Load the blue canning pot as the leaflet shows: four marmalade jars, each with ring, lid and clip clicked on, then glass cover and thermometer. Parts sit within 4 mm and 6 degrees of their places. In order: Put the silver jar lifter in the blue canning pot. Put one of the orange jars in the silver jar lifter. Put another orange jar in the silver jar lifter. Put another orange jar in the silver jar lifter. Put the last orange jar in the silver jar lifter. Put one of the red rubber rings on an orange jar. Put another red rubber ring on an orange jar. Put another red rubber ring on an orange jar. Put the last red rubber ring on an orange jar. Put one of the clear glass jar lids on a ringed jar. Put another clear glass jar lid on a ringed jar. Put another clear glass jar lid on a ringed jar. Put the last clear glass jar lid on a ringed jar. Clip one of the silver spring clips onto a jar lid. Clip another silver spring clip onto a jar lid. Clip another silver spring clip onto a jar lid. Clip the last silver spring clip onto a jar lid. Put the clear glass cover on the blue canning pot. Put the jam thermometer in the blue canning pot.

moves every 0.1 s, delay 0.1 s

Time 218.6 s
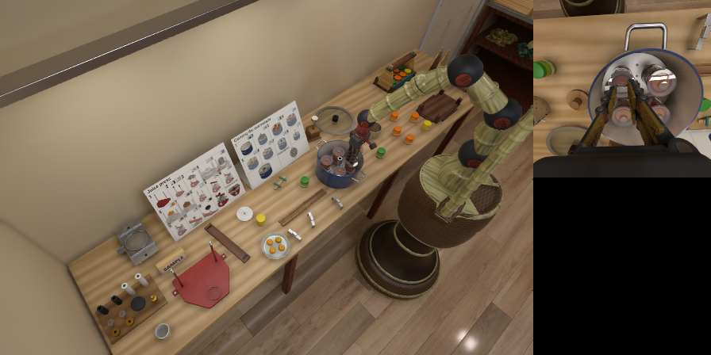C555 R610826512500600501423500436026e670674486

hold
hold
hold
R502492499
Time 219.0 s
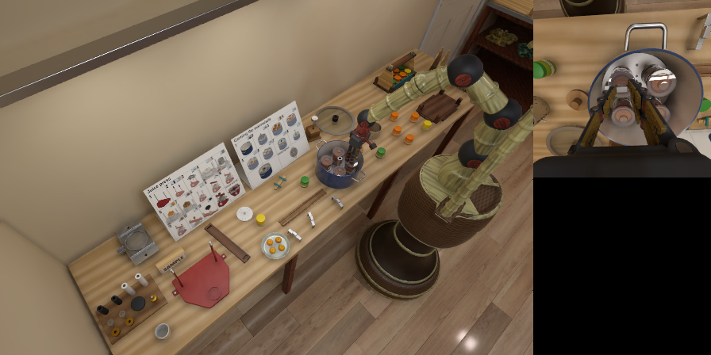C555 R610826512500600501423500436034e670674486

R502484498
R498470491
R494463481500501500497
R487468465500502500497
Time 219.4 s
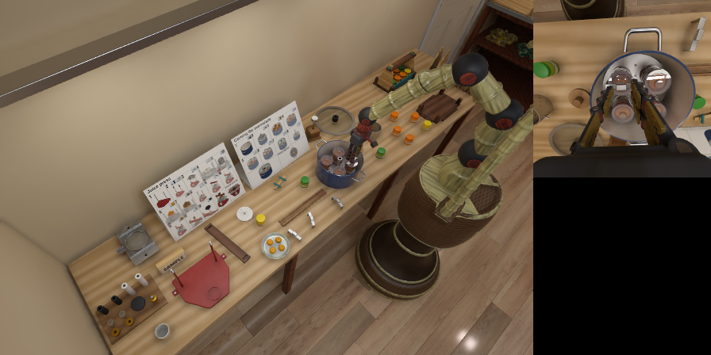C555 R609817509499600501423500436036e676669481

R480480450499503500500
R476491441499504500500
R475497439499504500500
R476501440499504500500
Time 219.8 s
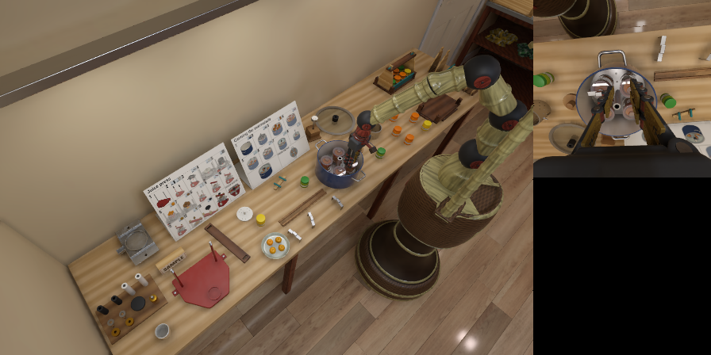C555 R598811484500600502419501441033e673668472

R477506442498503500496
R481522450498504500500
R485537461498504501500
R491546476
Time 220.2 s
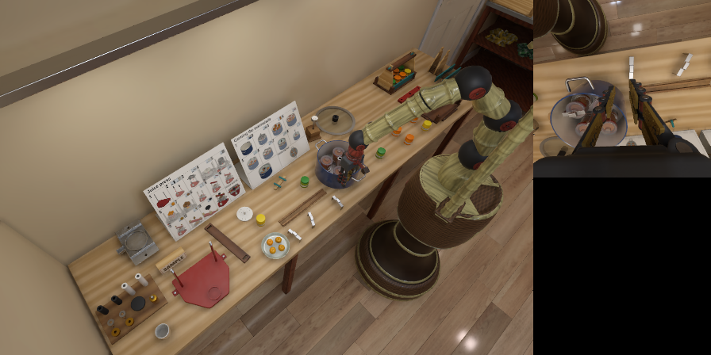C555 R590817465501600501417501445029e662674464

R497546489499501501500
R500534497
R501520500
R502508500
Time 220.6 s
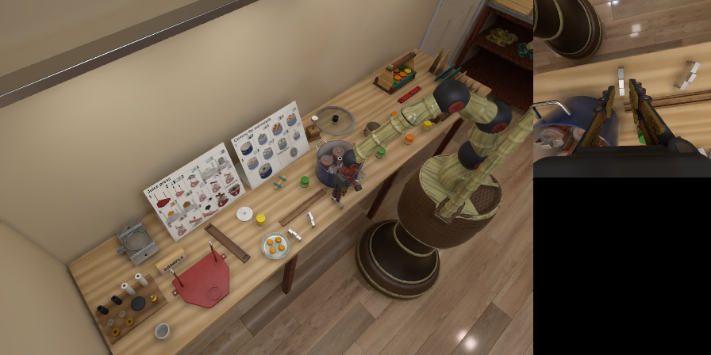C555 R588834460501600501416501446029e653683463

hold
hold
hold
R501506501
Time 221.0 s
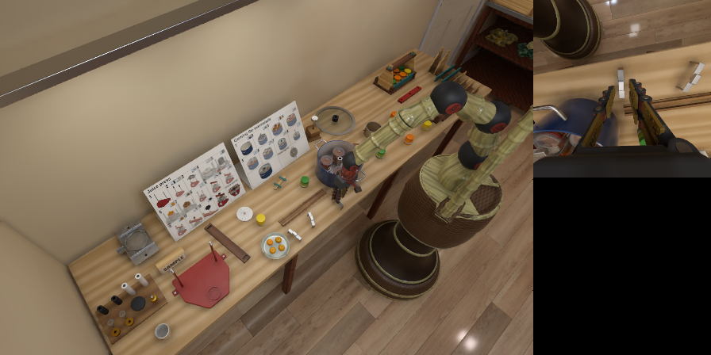C555 R588836460500600500416500446029e652683463

R502513502
R502516501
R502514500
R501507500
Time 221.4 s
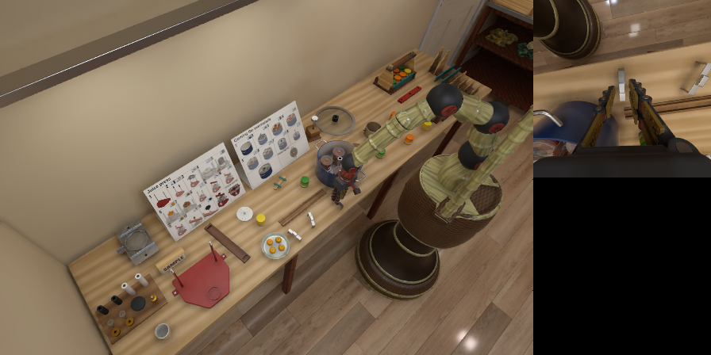C555 R588842461500600500416500446029e649687463

R501501500
hold
R502498500500500500471
hold
